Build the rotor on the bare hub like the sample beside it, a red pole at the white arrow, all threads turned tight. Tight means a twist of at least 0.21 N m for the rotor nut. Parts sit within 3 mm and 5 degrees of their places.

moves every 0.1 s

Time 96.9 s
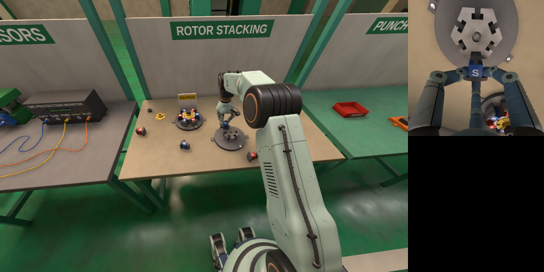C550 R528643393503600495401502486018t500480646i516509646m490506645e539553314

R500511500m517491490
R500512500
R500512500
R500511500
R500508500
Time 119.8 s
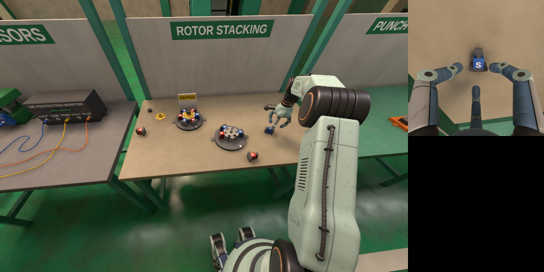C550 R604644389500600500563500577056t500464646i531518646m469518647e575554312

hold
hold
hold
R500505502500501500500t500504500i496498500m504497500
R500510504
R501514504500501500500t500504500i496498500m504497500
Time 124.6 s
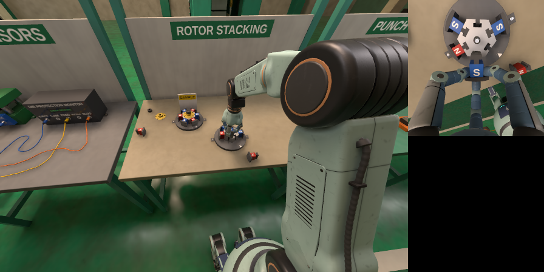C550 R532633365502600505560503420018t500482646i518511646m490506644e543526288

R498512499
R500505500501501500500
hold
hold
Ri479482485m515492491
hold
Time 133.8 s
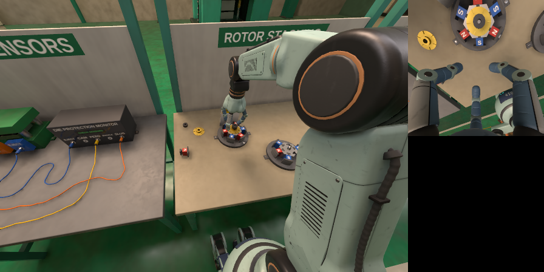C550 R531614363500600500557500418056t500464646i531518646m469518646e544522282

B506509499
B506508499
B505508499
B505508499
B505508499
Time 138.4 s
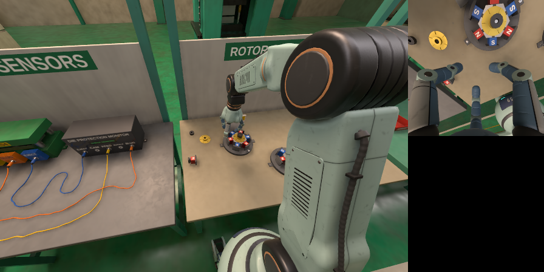C550 R531630364500600500557500418056t500464646i531518646m469518646e543524289

R500499499
hold
hold
hold
hold
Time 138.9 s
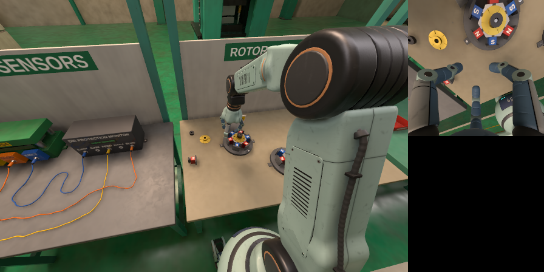C550 R531630364500600500557500418056t500464646i531518646m469518646e543524290

R494500498500496500500
R487500495500492500500
R477500491500484500500
R469500488500476500500
R466502487500469500500
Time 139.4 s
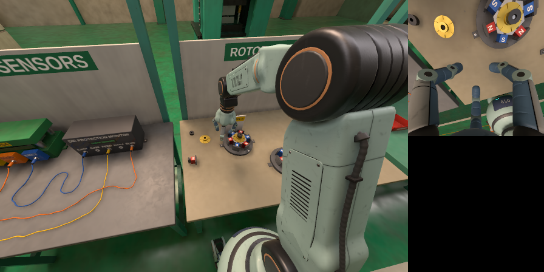C550 R521630360500600500575500433056t500464646i531518646m469518646e539523288

R465504487500465500500
R466506487500463500500
R467508487499460501500
R470510488499461501500
R471513489500460500500
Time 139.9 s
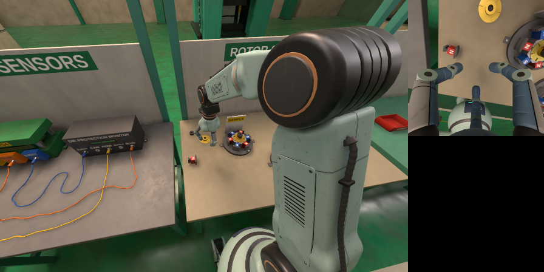C550 R503634353500600500600500498056t500464646i531518646m469518646e533523287

R472517489500460500500
R474521490500461501500
R477525492500462501500
R480530493500462500500
R485533494500465500500
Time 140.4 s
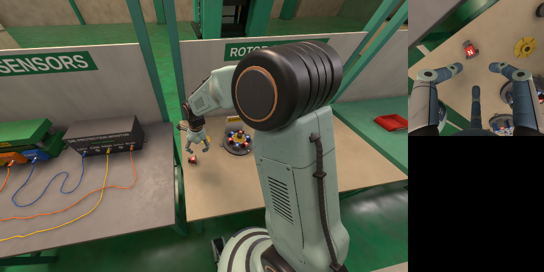C550 R490646348500600500574500567056t500464646i531518646m469518646e525528291

R490533496500470501500
R495527498500479501500
R498520499500486500500
R499512500500493500500
R500505500500497500500
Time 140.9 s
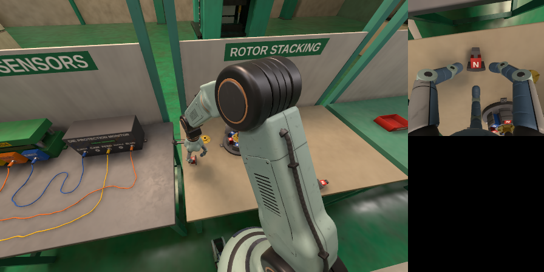C550 R487659347500600500546500589056t500464646i531518646m469518646e520534297

hold
R500500500
hold
hold
hold
R500505500t500504500i496498500m504498500
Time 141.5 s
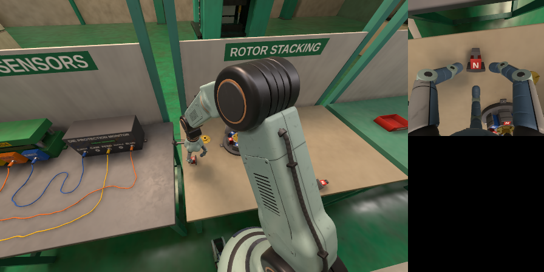C550 R487660347500600500545500589056t500464646i531518646m469518646e520535297

R500510500
R499513500i496498500
R499514501t500504500i496498500m503498500
R500513500i496498500m503498500
R500510500t500504500i496498500m503498500
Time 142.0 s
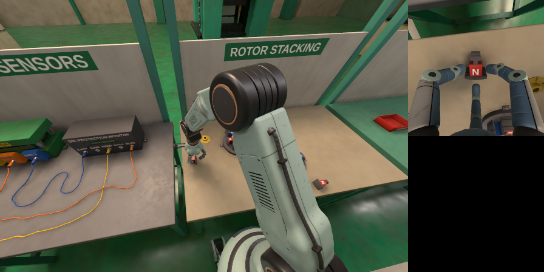C550 R487667347500600500545500589043t500470646i525515646m475515646e518538300

R500507500t500503500i496498500m503498500
R500505500t500503500i496498500m503498500
Rt500503500i496497500m503498500
Rt500503500i496497500m503498500
Rt500503500i496497500m503498500
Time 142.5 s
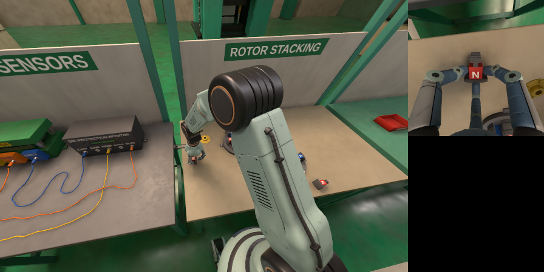C550 R486669347500600500545500589032t500475646i519511647m479512646e518539301

Rt500503500i496498500m503498500
Rt500503501i498499500m499501501
Rt500503501i501500500
Rt500505498i491495496m508496497
Rt500512494i482489490m518490491
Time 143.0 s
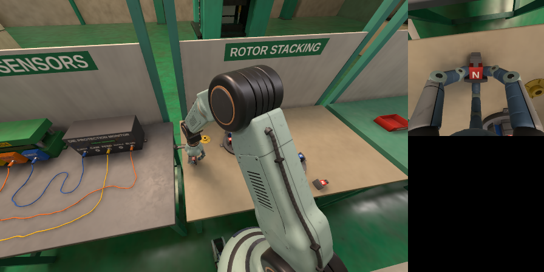C550 R486669347500600500545500589024t500479646i517511646m483510645e518539301

Rt500517490i475485484m524486485
Ri478485485m518489488
Rt500511495i486488492m510494495
Ri488488492m509495495
hold
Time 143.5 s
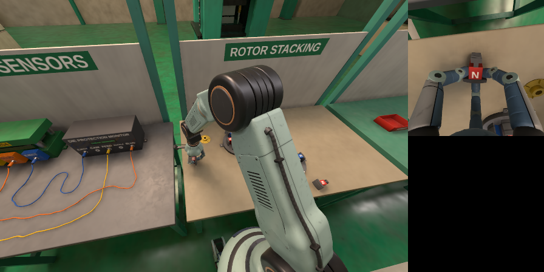C550 R487669347500600500545500589020t500479645i514510645m486507644e518539301

Ri489487492
R500498500
R500491500
R501481500m509496495
R509468501500497500500
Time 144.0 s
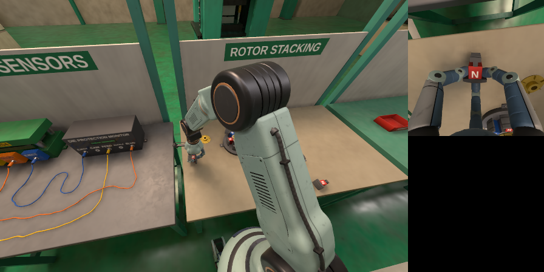C550 R487663347500600500544500590020t500478646i514510645m487507643e519537299

R520458502500494501500t500514493i487485490m511495494
R536461504500491501500t500516492i484484489m513494493
R550470505500489501500t500518491i482483487m515492492
R557479507499487501500
R560485507499485500500i482483486m513492492
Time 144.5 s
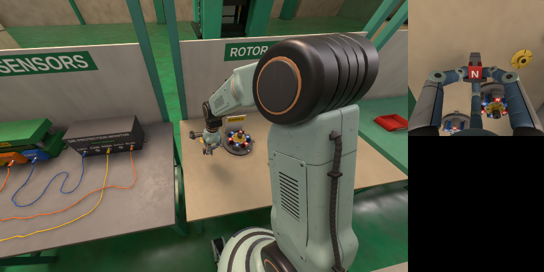C550 R511646350497600500526501597020t500478646i515509646m488507643e533526290

R561491507499485500500
R561494507499484501500
R560497507499483501500i482482487m513493493
R561498507500483500500
R560499507500483500500
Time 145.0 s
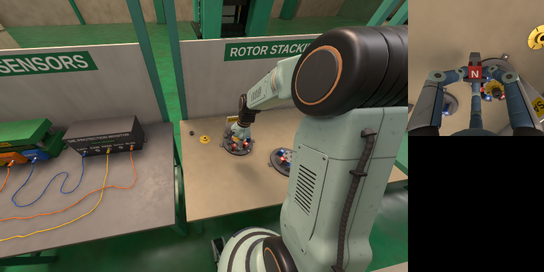C550 R544644354495600498495502600020t500478646i515509646m488507643e547523290

R560499506499482500500
R560500507498482500500
R560500507499482500500i482481486m512492493
R561500508499483500500
R561500507499483500500t500519490m511493493
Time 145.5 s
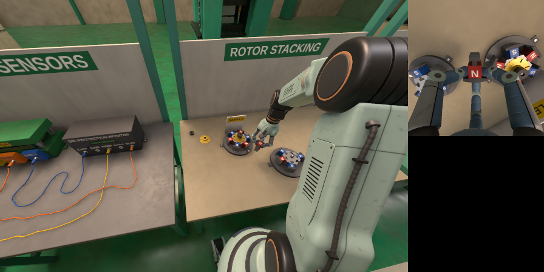C550 R577644357495600494462503593020t500478646i516508646m488507643e560527294

R561500507499484500500
R560500507499485500500
R560500508499485500500
R561500508499486500500
R559500507499489499500m510493494
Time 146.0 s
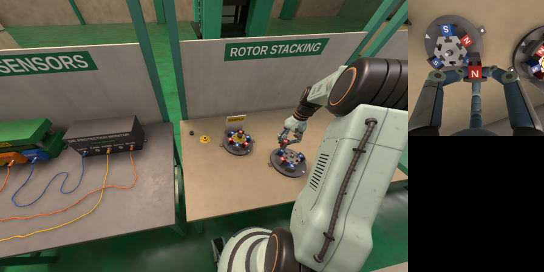C550 R610644361495600491438504579020t500478646i516508646m488507643e575536301

R554502506499491499500
R538506504499493499500
R522509503500496499500
R510507502i482481485m509493495
R502504500
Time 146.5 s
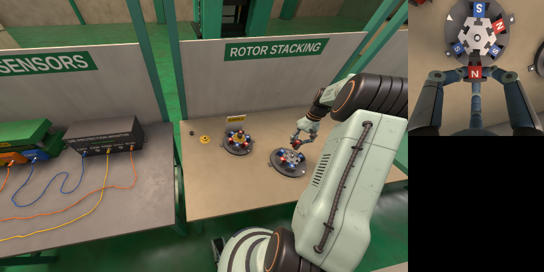C550 R625648363497599490432505573020t500478646i516508646m488507644e585544304

hold
hold
R500499500
hold
Rt501519490i482480485m508493495
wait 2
R499503500500501500500
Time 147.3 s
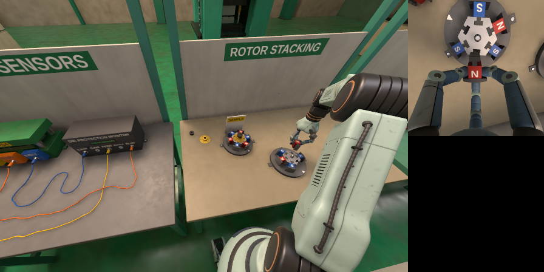C550 R625648363497600490432505573020t500478646i516508646m488507644e585544305

R499507500501502500500
R500509500502503500500t501519490m507494496
R500508500502503500500
R499508500502503500500
R499508500502503500500
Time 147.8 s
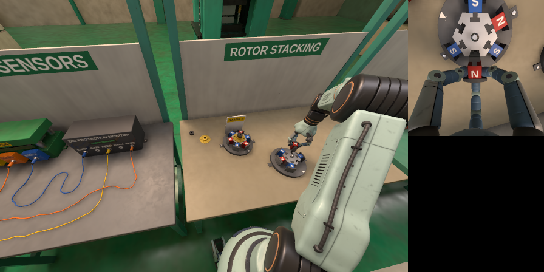C550 R625653363497600494436503577020t500478645i516508646m488507644e586545305

R500506499501502500500
R500504499
R500503500
R500504500
R500504500
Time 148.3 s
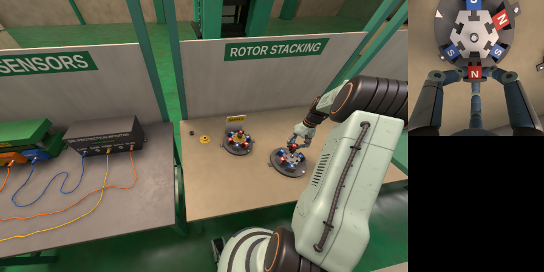C550 R625656363497600495437502578020t500478645i516508646m488507644e586546305

R500503500t501519490i482479485m506494497
R500502500
hold
R500499499
hold
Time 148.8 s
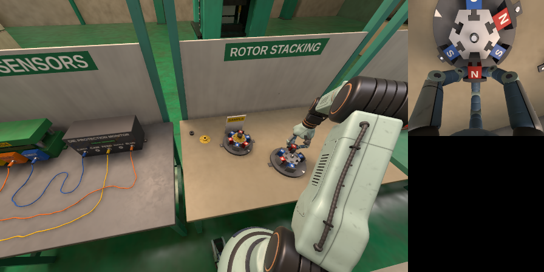C550 R625657363497600495437502578020t500478645i515508646m487507644e587547306

R500499500
R499503500
R499507500
R500510500
R500512500
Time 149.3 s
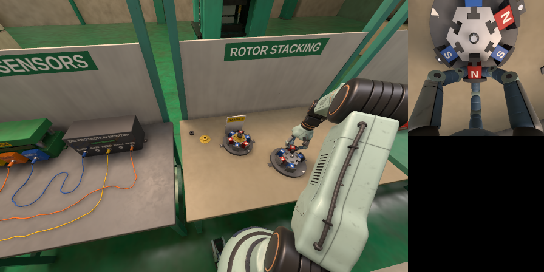C550 R625661363497600494437502578020t500478645i515508646m487507644e587548307

R500512500
R500511499
R500509500
R500505500
R500502500
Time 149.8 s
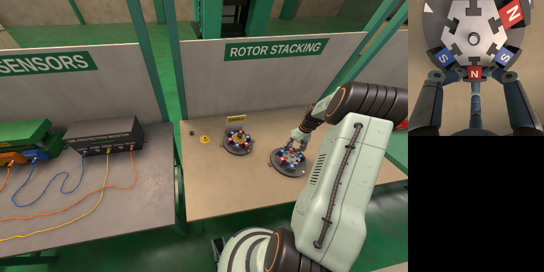C550 R625665363497600495437502578020t500478645i516508646m488506644e588550308

hold
Rt501520490i482481486m505495497
hold
Rt501515493i486485490m504496498
Rt500505498i495494497m501499499
Rt500499500i501500500m499501500
R500500500t500497500i503501500m497502500
R500498500t500496500i504502500m496503500
R500491500t500485500i515509500m484509502
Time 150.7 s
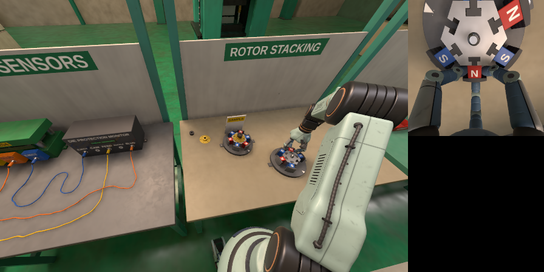C550 R625665363497600494437502578027t500474646i519509646m485508644e588550308

R500484499500502500500i514509500m485509502
R502480493500512500500t500494501i510507501m488507502
R505481486500523500500m494504501
R507487482500533500500
R508494478500541500500
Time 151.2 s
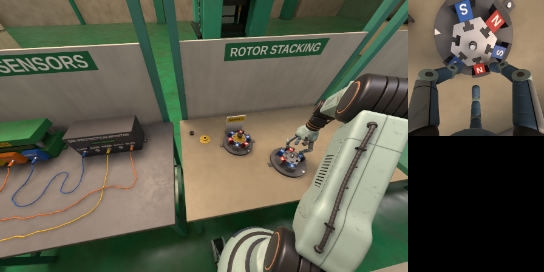C550 R627656358495600496465502594056t500464647i532518647m470517647e587544303

R508498478500544499500
R507499479501545499500
R507500480500545499500
R507499481500546500500
R506500482500546500500
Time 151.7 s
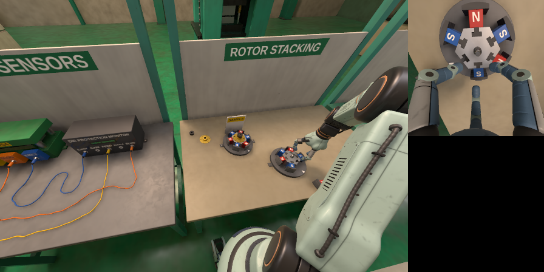C550 R631655346495600501548502588056t500464647i532518647m469518647e589538296

R506500483500546499500
R506500483499547499500
R506500483499547500500
R506500483500547500500
R506500483500546499500
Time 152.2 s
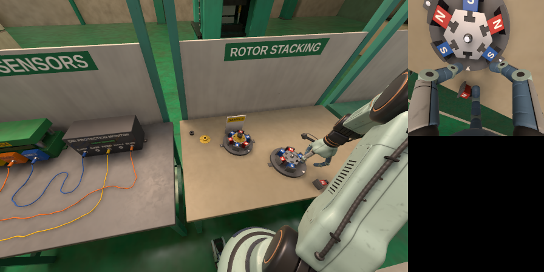C550 R634655337498600503598502519056t500464647i532518647m469518647e589534291

R505500483499546499500
R506500483499547500500
R506500483499547500500
R506500482499547500500
R506500482499547500500
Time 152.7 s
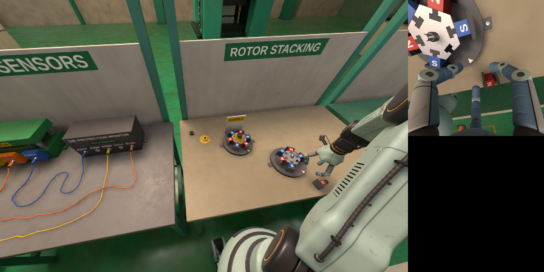C550 R637655327501600502577501437056t500464647i532518647m469518647e590531287

R507500481500547500500
R508500480500546500500
R507502479500545501500
R508504479499543501500
R507506480499538501500
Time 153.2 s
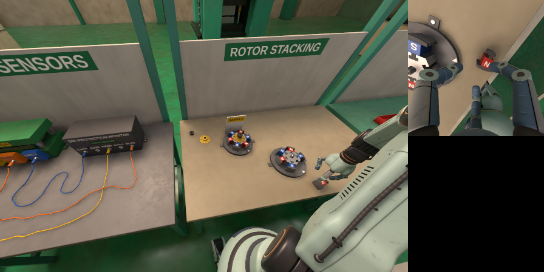C550 R642656317501600501503501400056t500464647i532518647m469518647e592530283

R505508485500529500500
R503509492500519500500
R501506496500510500500
R501503499500504500500
R500501500
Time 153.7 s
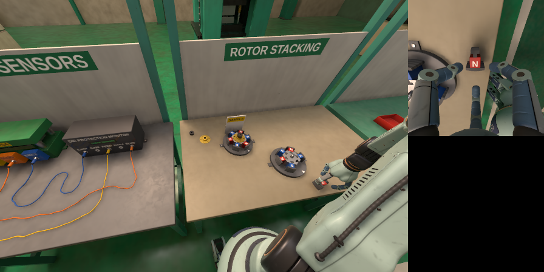C550 R643660312500600501470501405056t500464647i532518647m469518647e594531282

hold
hold
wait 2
R500505501t500506500i495497500m504497500
R501510501
R501513501t500506500i495497500m505497500
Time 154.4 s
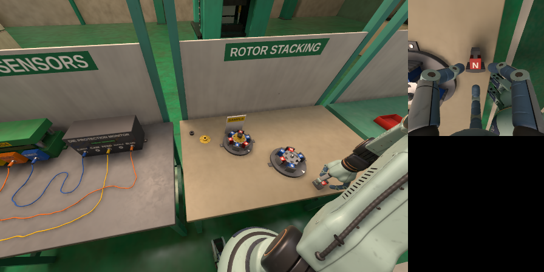C550 R643662312500600500471500404049t500469647i529516647m472516647e596533283

R501514501t500506500i495497500m505498500
R500513501t500506500i495497500m505498500
R500511501t500506500i495497500m505498500
R500507500t500506500i495497500m504497500
R500504500t500506500i495497500m504497500
